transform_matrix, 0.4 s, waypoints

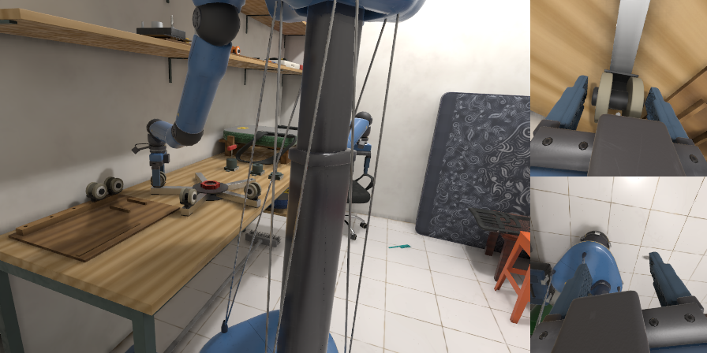R 199 -523 127, 0 0 -100, -57 -82 0, 76. L 597 246 62, 0 1 -100, -89 45 0, 76. Base. Camera -716 576 483, 80 -53 -29, -54 -84 5
right matrix: 0.825 -0.565 -0.001 0.199 -0.565 -0.825 0.002 -0.523 -0.002 -0.001 -1.000 0.127; gripper: 0.076
left matrix: -0.453 -0.891 0.000 0.597 -0.891 0.453 0.006 0.246 -0.005 0.003 -1.000 0.062; gripper: 0.076
base: 0.000 0.000 0.000

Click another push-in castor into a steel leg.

left matrix: -0.438 -0.899 0.001 0.596 -0.899 0.438 0.006 0.249 -0.006 0.002 -1.000 0.120
